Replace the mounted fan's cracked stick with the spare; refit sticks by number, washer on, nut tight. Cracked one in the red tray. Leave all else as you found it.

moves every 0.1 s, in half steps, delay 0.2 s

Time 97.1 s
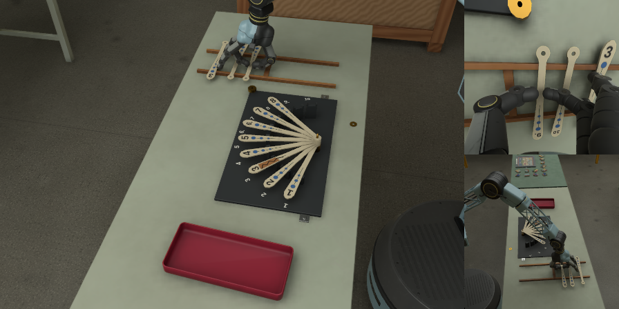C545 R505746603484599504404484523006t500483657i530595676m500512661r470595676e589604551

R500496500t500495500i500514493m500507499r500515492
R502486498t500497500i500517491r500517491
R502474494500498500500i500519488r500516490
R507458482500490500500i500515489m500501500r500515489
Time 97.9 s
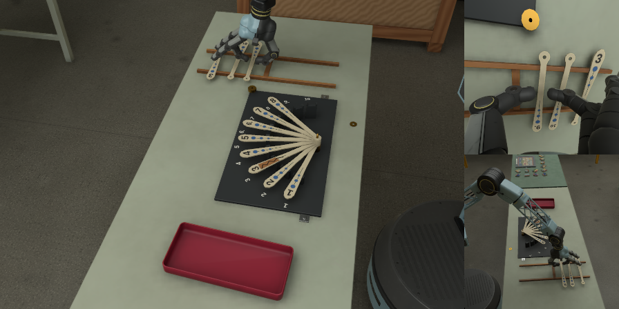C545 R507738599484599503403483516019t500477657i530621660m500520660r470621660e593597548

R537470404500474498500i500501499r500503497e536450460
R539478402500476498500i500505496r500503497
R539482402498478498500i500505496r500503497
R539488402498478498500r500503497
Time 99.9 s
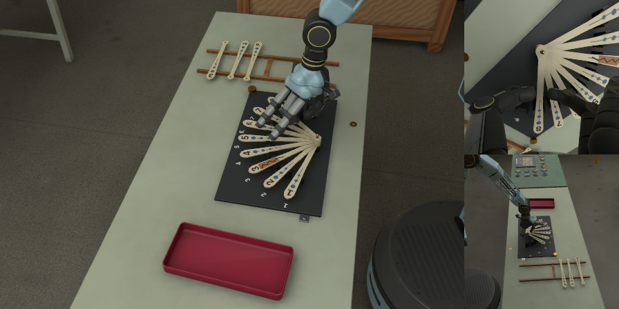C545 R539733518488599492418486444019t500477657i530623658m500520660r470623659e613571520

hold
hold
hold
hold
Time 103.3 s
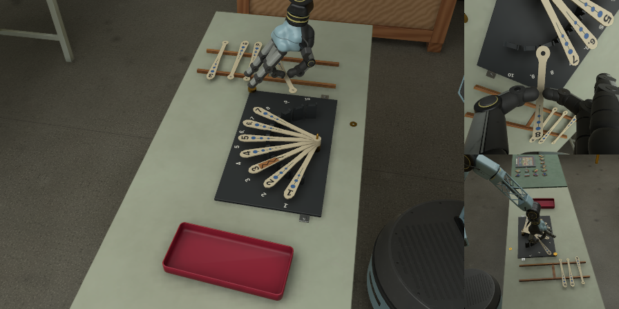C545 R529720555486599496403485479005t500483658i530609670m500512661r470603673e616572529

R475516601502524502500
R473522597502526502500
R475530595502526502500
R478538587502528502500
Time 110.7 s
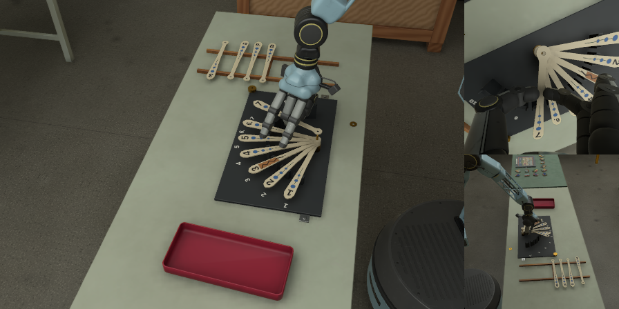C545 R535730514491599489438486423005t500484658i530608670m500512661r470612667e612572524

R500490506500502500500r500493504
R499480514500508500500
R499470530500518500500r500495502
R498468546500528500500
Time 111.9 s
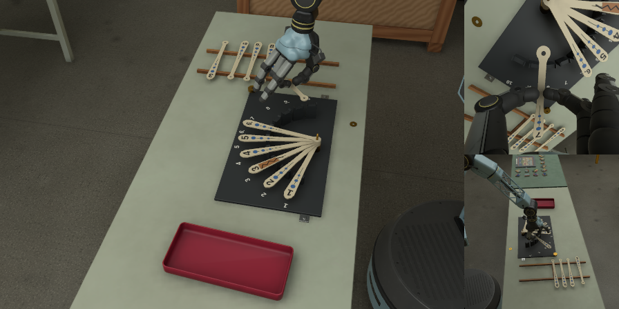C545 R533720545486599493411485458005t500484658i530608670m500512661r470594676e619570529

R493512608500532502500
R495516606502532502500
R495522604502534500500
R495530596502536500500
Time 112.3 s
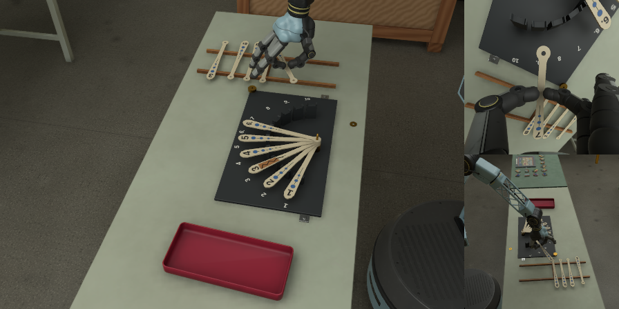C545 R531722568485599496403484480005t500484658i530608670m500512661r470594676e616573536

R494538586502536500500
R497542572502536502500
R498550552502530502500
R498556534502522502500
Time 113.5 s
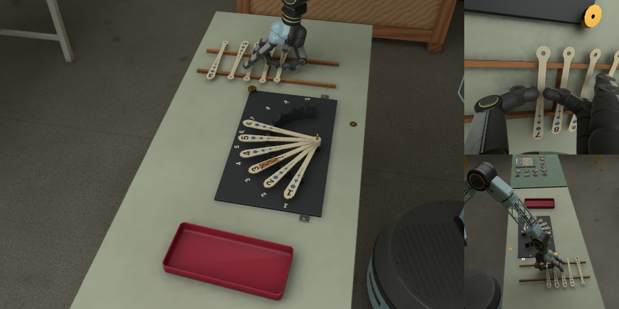C545 R530744597484599503404484522005t500484658i530608670m500512660r470594676e601590549

Rt500502499i500501499m500494496r500502500
Ri500503498r500506498
Ri500504497r500508497
Rr500507496
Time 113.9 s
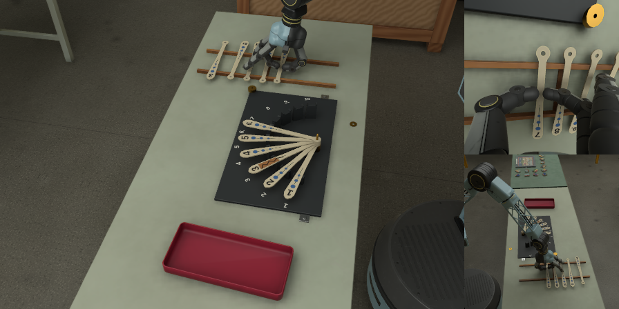C545 R530745597484599504404484522005t500483658i530608671m500512660r470595676e601590550

Rt500503499i500502498r500505497
hold
Rt500502499i500505497m500496497
R500502500t500501499i500502499m500499499r500499500
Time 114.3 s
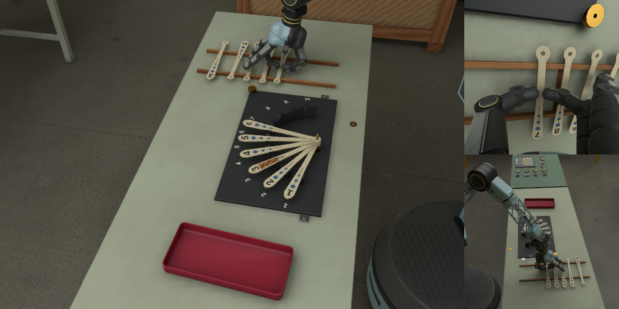C545 R530745597484599504404484522005t500483659i530608670m500512660r470603672e601590550

R500504500t500499500i500501500m500501500r500498501
Rr500499501
Rt500498500m500501500
R502500498i500501500m500502500r500501500
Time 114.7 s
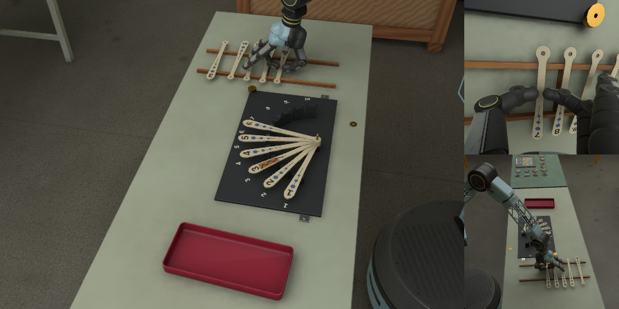C545 R530745597484599504404484522006t500483658i530610669m500512659r470603672e601590550

Rt500495499i500508494m500506500r500511493
Ri500509494m500507500r500516489
R500496500t500497500i500511491r500516489
R500486498t500499500i500509493r500511492
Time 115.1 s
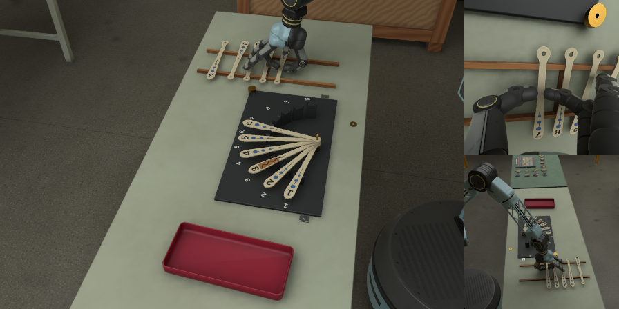C545 R530746597484599504404484522011t500480658i530610669m500515659r470606671e601590550

R500474496500498500500i500505496r500506495
R501462486500490500500i500508493
R501454474500478500500i500505496
R502454460500470500500i500503497r500503497
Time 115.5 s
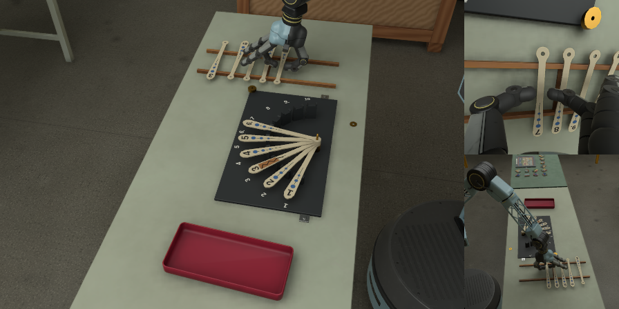C545 R530743596484599504404484521019t500478658i530619662m500520660r470623659e602589549

R503460446500464500500i500502498
R501468434498464500500
R502472424498462498500
R502476416498462498500
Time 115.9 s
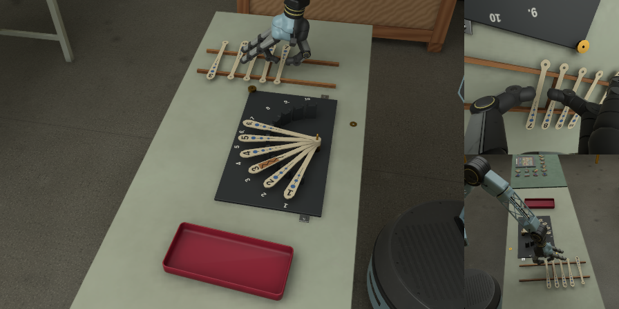C545 R530734589483599501401483502019t500478658i530624658m500520660r470622659e609582546

R502478410500462498500
R503484404500464500500
R501486398498464500500
R503490396498464498500
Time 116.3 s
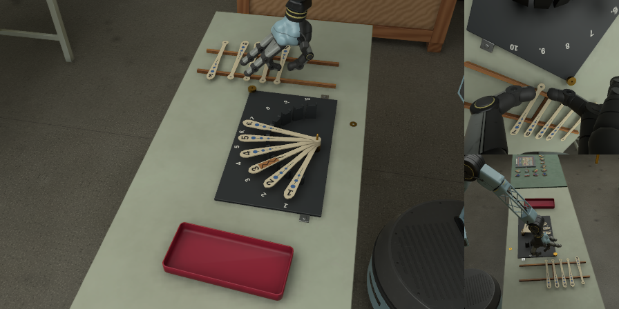C545 R531729571485599496405484475019t500478658i530625657m500520660r470622659e613577541

R503494396500462498500
R503498396500462500500
R503500398498464500500
R503502404498464498500
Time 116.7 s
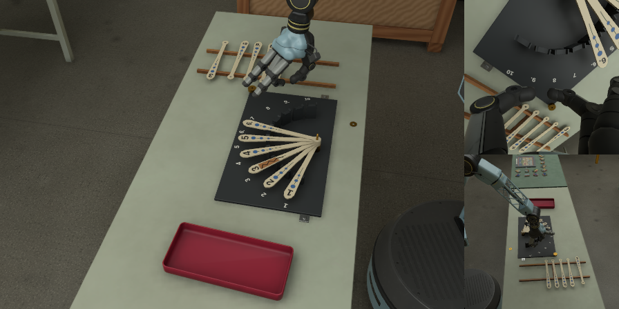C545 R531726549487599493415485450019t500478658i530625657m500520660r470622659e615574535

R502506408500462498500
R500510414500462500500
R502514424498464500500
R501516434498464500500
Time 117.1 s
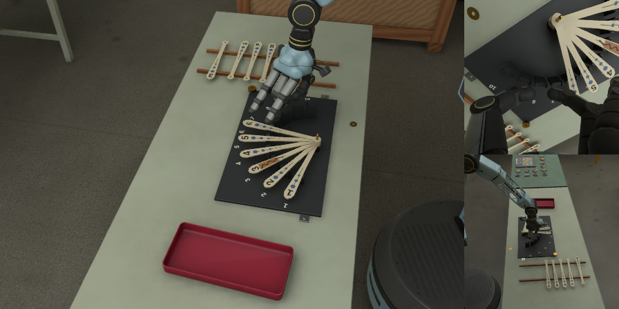C545 R532727529490599490432486428019t500478658i530625657m500520660r470622659e614573530

R501518446500466500500
R502518460500472500500
R501518472500478500500
R501520484498486500500
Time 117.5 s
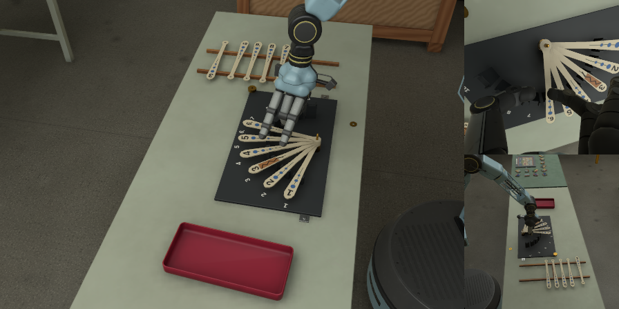C545 R532730514493599488453486413019t500478658i530625657m500520660r470622659e611574528

R500520490498492500500
R500514498
R500508500
hold
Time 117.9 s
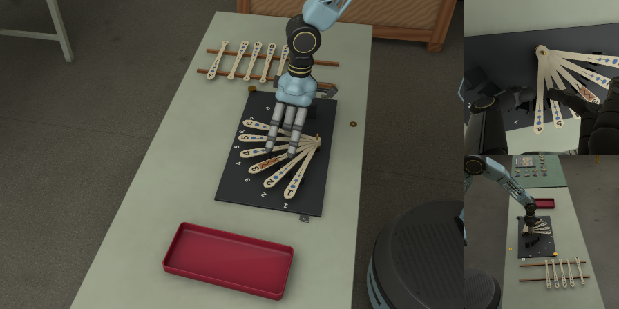C545 R532735510495599487463486408019t500478658i530625657m500520660r470622659e607577529

hold
hold
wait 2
R500508500t500504500m500497500r500502498
R500516498t500505500m500496500
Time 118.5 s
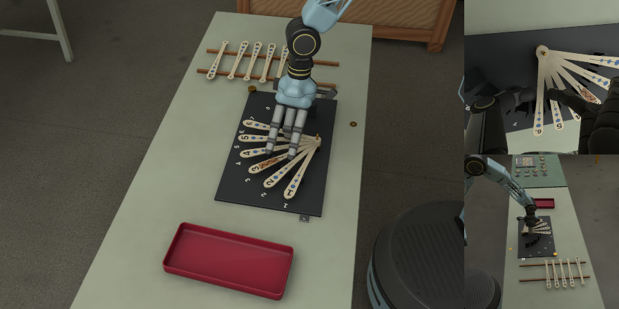C545 R532736510495599486464485408019t500478658i530625657m500520660r470622659e607578530

R500514498m500496500
Rt500504500m500496500r500503497
R500500500t500503500m500496500
Rt500503500m500496500
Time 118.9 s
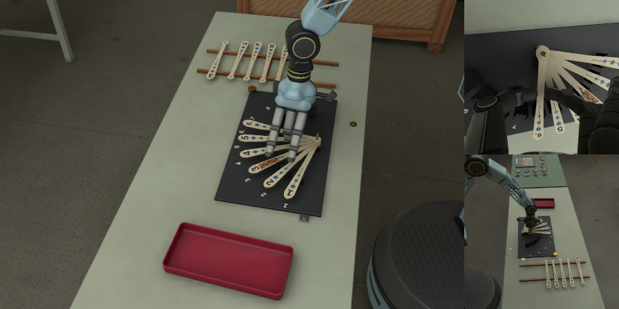C545 R532738510495599486464485408012t500481658i530625657m500517660r470621660e605579530

Rt500504500m500496501
R500498500t500499500m500500501
R500494500t500501499i500498501m500497498r500503497
R500486500t500502498i500494505m500495496r500499500
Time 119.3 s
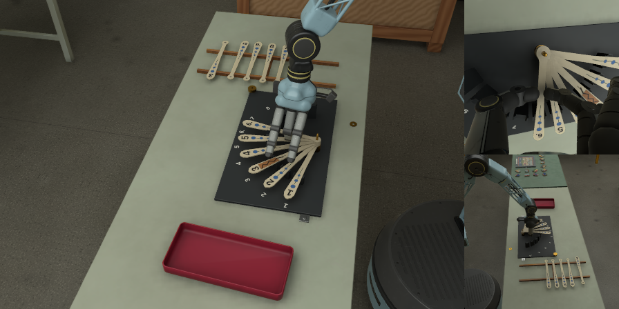C545 R532738510495599486464485408006t500484658i530625657m500513660r470621661e605579530

R500474500i500493506r500497502
R500466500t500504498i500492506m500494497r500496503
R500470500t500505498i500492506m500493497r500497502
R500478500i500492506r500498502
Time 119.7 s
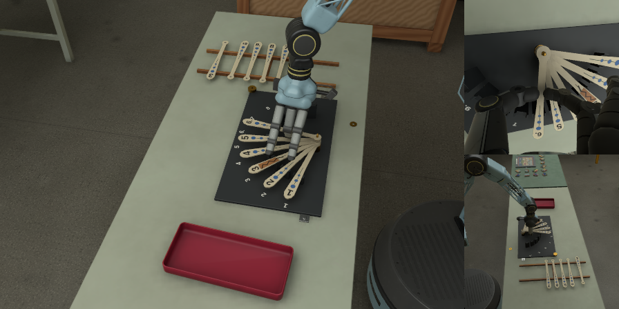C545 R532735510495599486464485408005t500484658i530620661m500513660r470616665e607577529

R500490500t500504498i500492505r500498501
R500496500i500492505m500492496
Ri500492505m500492495r500498501
Ri500492505r500495503
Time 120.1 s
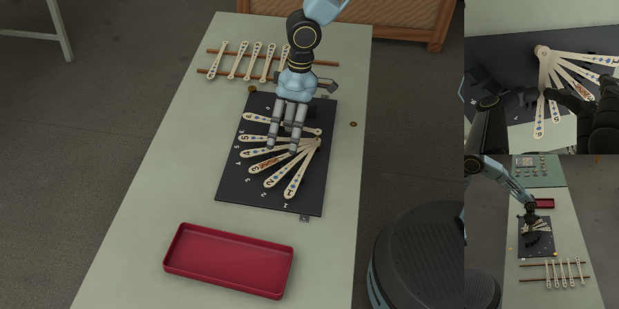C545 R532730510495599486464485408005t500485658i530610668m500513661r470609669e610575529

R500498502i500492504r500494504
R500490506500504500500
R501480512500510500500
R505472526500522500500i500497501r500500499
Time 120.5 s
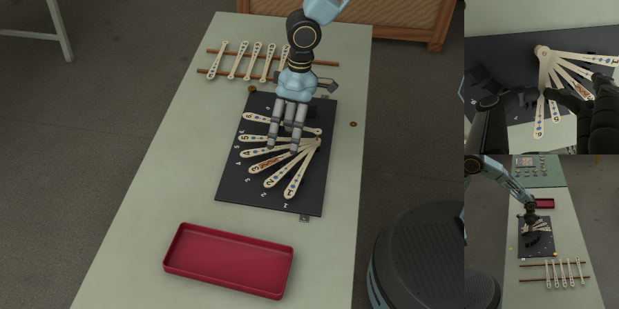C545 R532730510495599486464485408005t500485658i530600674m500513661r470605672e610575529

R506470540500532500500
R507474554500536500500r500499500
R507478566500538500500r500495502
R508482576500540500500
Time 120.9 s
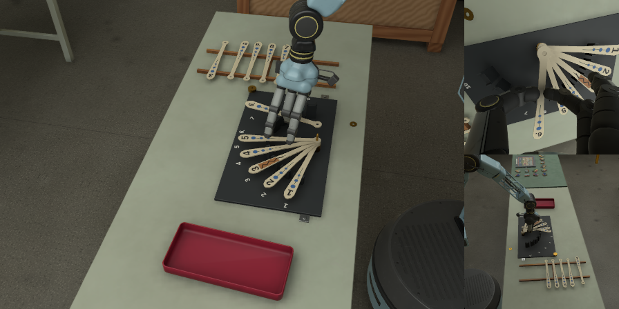C545 R533725515493599487451485414005t500485658i530595676m500513661r470602673e615572528

R510484587500540500500r500495502
R512490593500538500500r500496502
R511494599500538500500
R511498603500538500500
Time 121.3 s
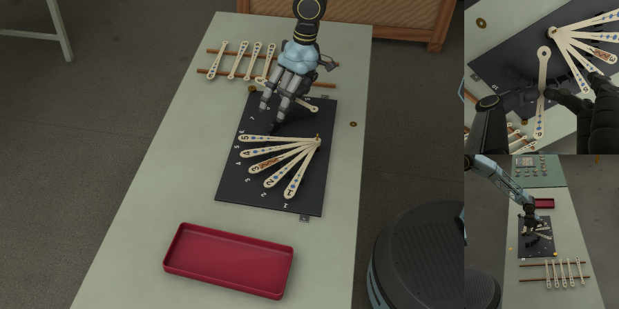C545 R535721531489599489428485432005t500485658i530595676m500513661r470597675e620569529

R513500603502538500500
R513506605502538500500
R511510603502538500500
R511516601500538500500
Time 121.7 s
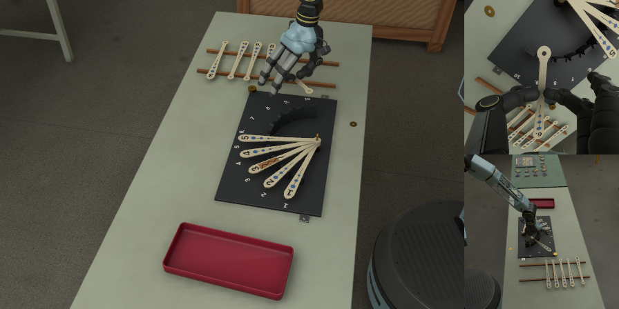C545 R537720552487599492412485454005t500485658i530595676m500513661r470595676e622569534

R511518595502538502500
R512522589502540502500
R510526581502540500500
R509532570502538500500
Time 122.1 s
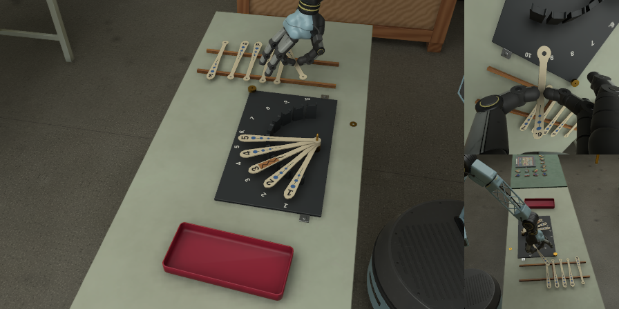C545 R540723573484599496403484481005t500485658i530595676m500513661r470595676e621572540

R507536560502536500500
R508544544502534500500
R504550532502528500500
R501552518502518502500
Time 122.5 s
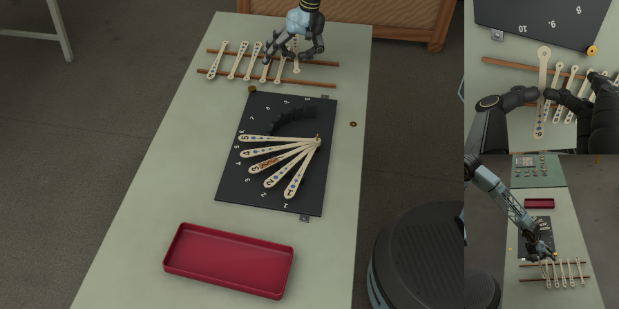C545 R542730589484599501402484509005t500485658i530595676m500513661r470595676e616577545

R502548508
R502538502
R500528498
R500518498500500500500
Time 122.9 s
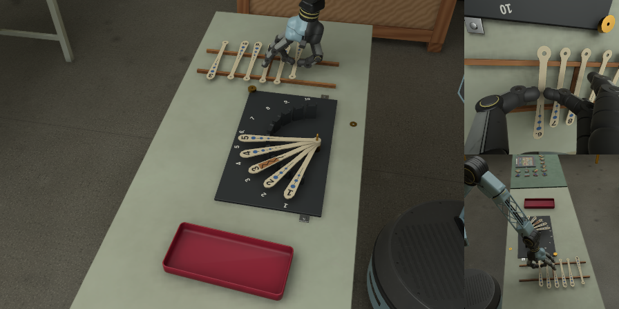C545 R542740594484599504404483523005t500485658i530595676m500513661r470595676e610582548

R500510500
R500504500
hold
hold
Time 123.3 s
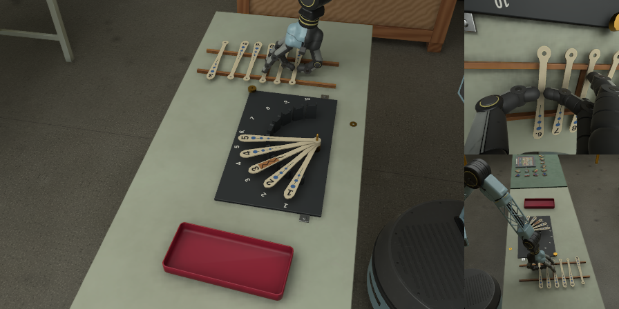C545 R542745594484599504404483523005t500485658i530595676m500513661r470595676e608585550

hold
hold
R500502500t500501499m500496497
R500504500t500499500m500499500
R500504500m500501500
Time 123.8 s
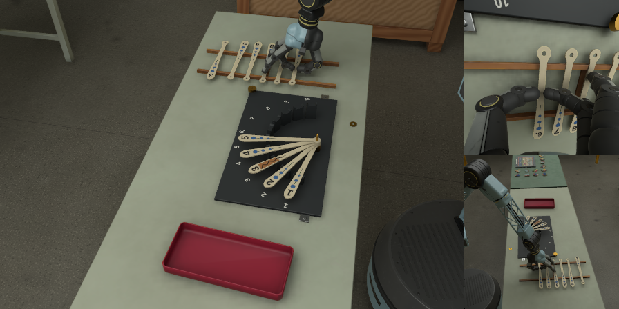C545 R542745594484599504404483523005t500485658i530595676m500513661r470595676e608585550

Rt500499500
R502502500t500499500m500502500
Rt500498500m500502500
Rt500495500i500502499m500506500r500501499
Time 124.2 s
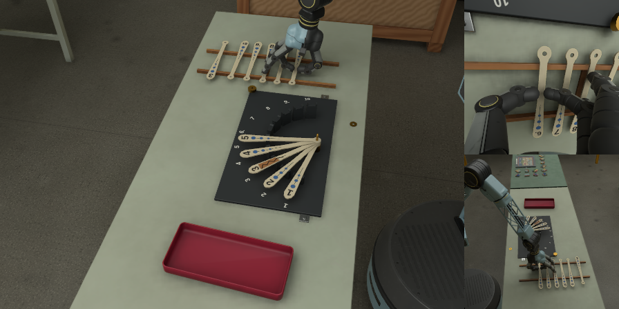C545 R542745594483599504404483523007t500484658i530595676m500514661r470595676e608585551

R500498500t500494500i500507496m500506500r500511494
R500488498i500516491m500504499r500523486
R500474496500496500500t500498500i500523486r500520488
R499460488500486500500i500519487r500515490
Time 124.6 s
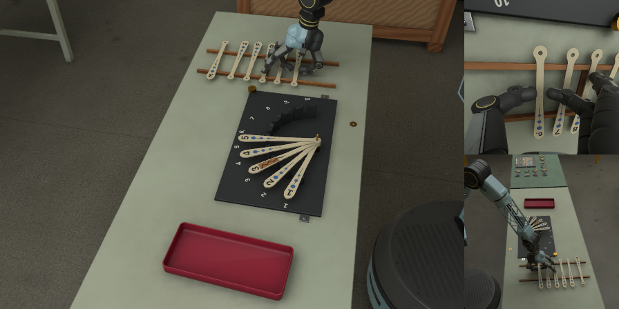C545 R542745594483599504404483523017t500479658i530599673m500519661r470602673e608585551

R497454478500478498500i500513491r500509493
R496456466500470498500r500506495
R496464456498464498500i500504497
R494468452498462500500
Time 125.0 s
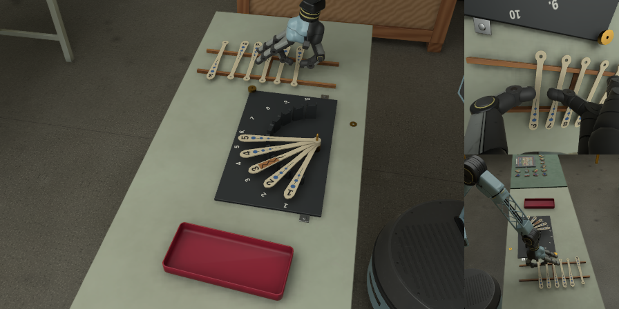C545 R542737590483599502402483511019t500478658i530622659m500520660r470622659e612581548

R493472444498464500500
R489474433500464500500e511482479
R489478427500462500500e509484476
R490482423498462498500
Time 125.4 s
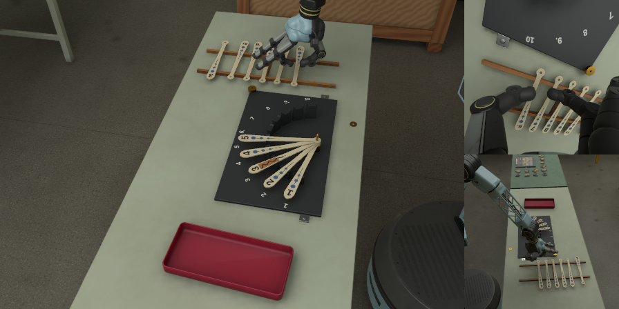C545 R541730579484599498403484485019t500478658i530625657m500520660r470624657e618576546

R490484419498462498500
R490488415500464500500
R490490413500464500500
R488492411498462500500
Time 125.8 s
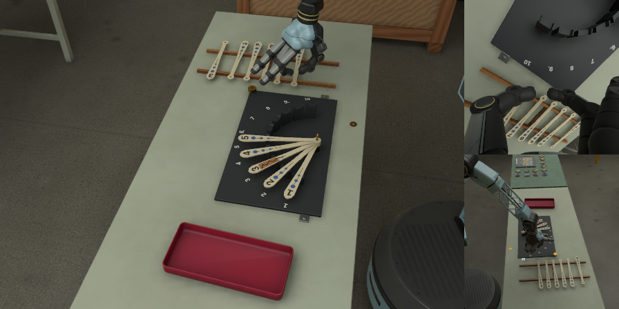C545 R538727562486599494411485458019t500478658i530625657m500520660r470624657e619573541

R488494411498462500500
R488498411500464500500
R488500411500464498500
R488504415498462498500
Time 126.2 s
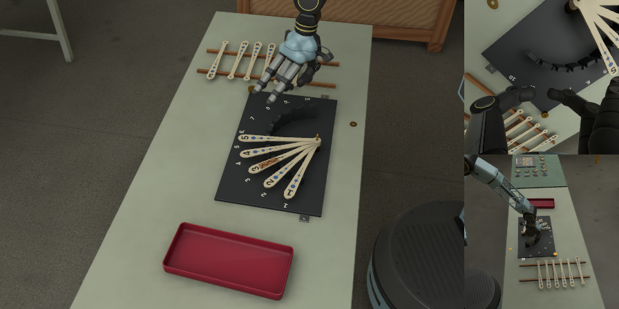C545 R536725544488599490425485435019t500478658i530625657m500520660r470624657e619572536

R490506419498462500500
R492508424500462500500
R492510426500464500500
R489512431500464500500
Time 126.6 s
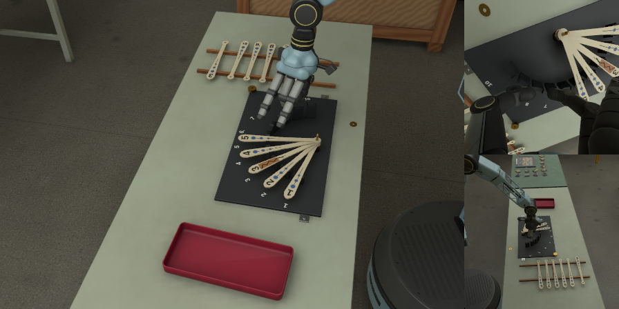C545 R534726526492599488446485417019t500478658i530625657m500520660r470624657e616572533

R493514442500464500500
R495516448498462500500
R494520458498464500500
R494522468500470500500
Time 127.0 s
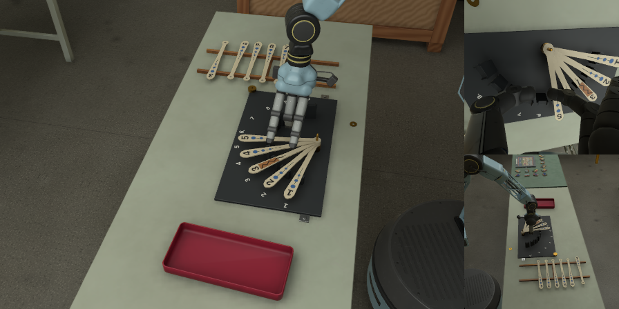C545 R532729512496599487470486406019t500478658i530625657m500520660r470624657e611575531

R497522476500478500500
R499520482500486500500
R500520492500492500500
R500514496
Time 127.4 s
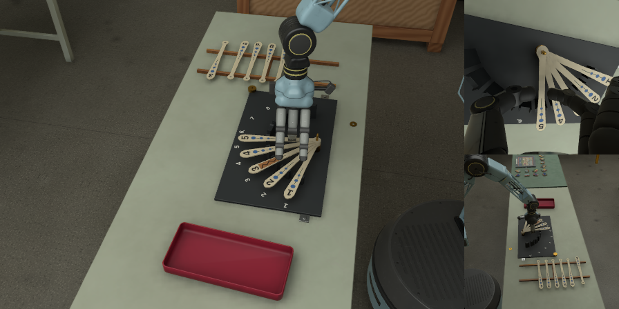C545 R531734506499599486490486402019t500478658i530625657m500520660r470624657e606578531

R500508498
R500504500
hold
hold
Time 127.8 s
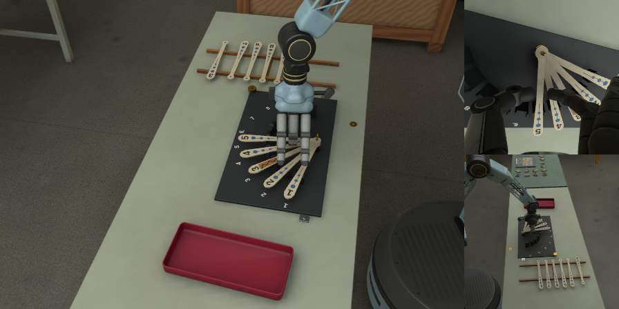C545 R531736505499599486492486401019t500478658i530625657m500520660r470624657e604580531

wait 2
R500508500t500504500m500497500
R500516500t500505500m500495500
R500514500t500505500m500495500
Rt500504500m500495500
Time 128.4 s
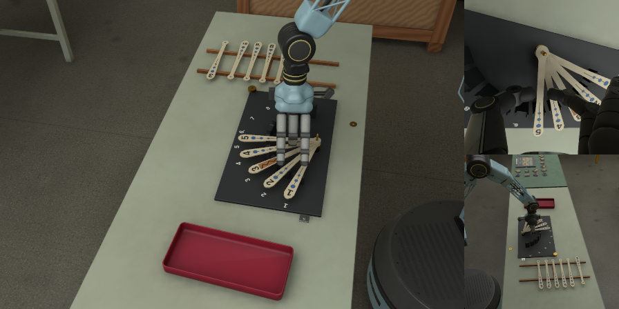C545 R531737505499599486492486401018t500478658i530625657m500519660r470624657e603581532

Rt500503500m500495500
Rt500503500m500495500
Rt500504500m500498500
Rt500500499i500499501m500497498
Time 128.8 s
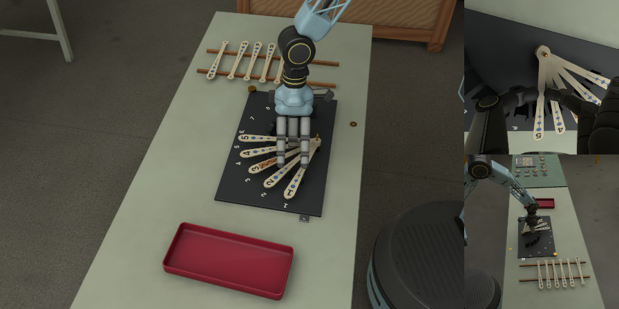C545 R531739505499599486492486401006t500483658i530625657m500513660r470624657e602582532

R500494500t500502498i500496503m500494496r500497503
R500484500t500502497i500491507m500492495r500492507
R500470500m500493496r500491508
R500464500t500504498i500492506m500492496r500491507
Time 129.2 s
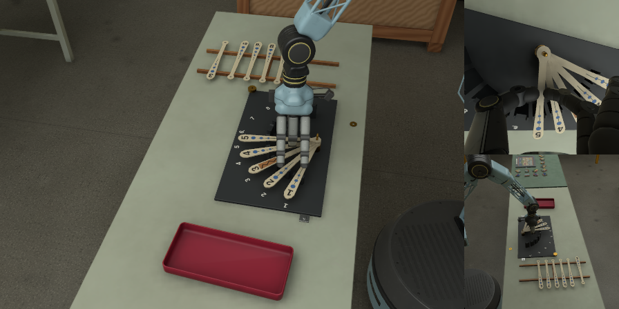C545 R531738505499599486492486401005t500484658i530622660m500513660r470623659e602581532

R500468498i500492506r500492506
R498476498i500492505r500493505
R500488500i500492505r500494504
Ri500492505
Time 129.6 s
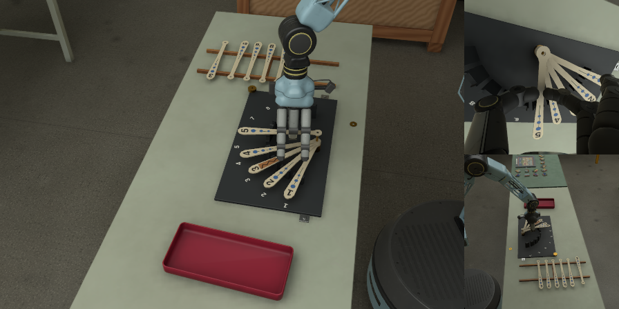C545 R531731505499599486492486401005t500484658i530611667m500512661r470612668e606578531

Ri500492505r500497502
Ri500492504r500497502
R500498500
R500490506500504500500i500495502r500499500
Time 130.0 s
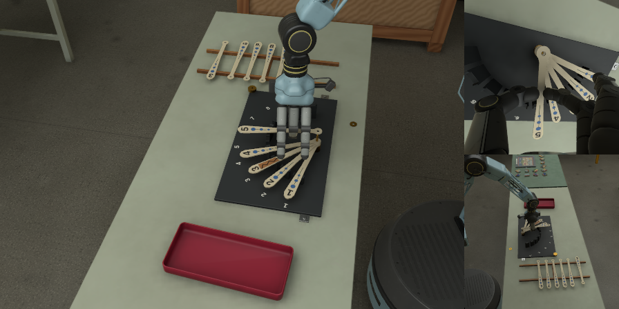C545 R531730505499599486492486401005t500484658i530602673m500512661r470607671e607577531

R501480512500510500500
R507474522500522502500i500497501r500499500
R510472533498532502500r500496502
R514476545498538500500
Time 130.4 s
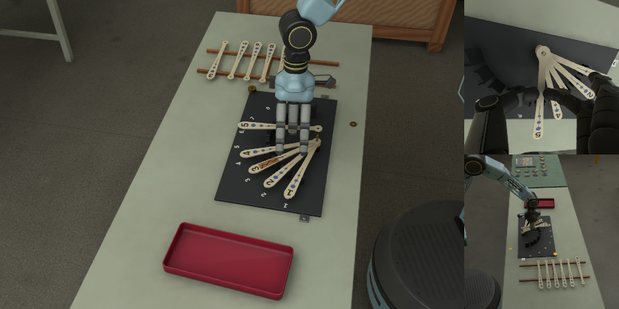C545 R531728507499599486487486402005t500484658i530596676m500512661r470604672e609576531

R513480553500538498500m500492495r500495502
R515484559500538500500
R517486565500538500500r500496502
R521488573500538500500r500496502
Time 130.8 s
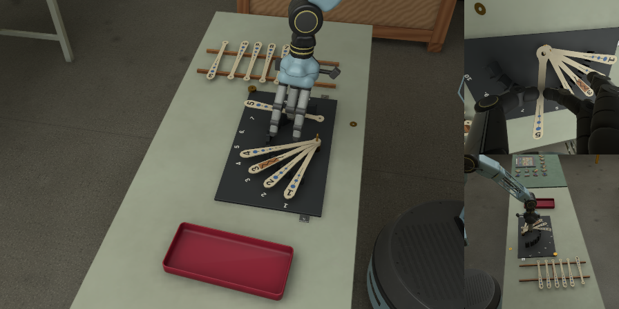C545 R534723516494599486461485409005t500484658i530594676m500512661r470599674e616572530

R520490579500538500500
R522494583500538500500
R524496587500538500500
R524498587500540500500
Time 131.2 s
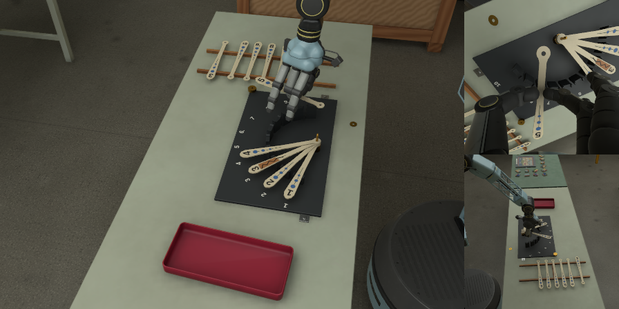C545 R538721532490599488437485424005t500484658i530594676m500512661r470595676e622569532

R524500587502540500500
R524506587502538500500
R522508587500538500500
R524510587500538500500
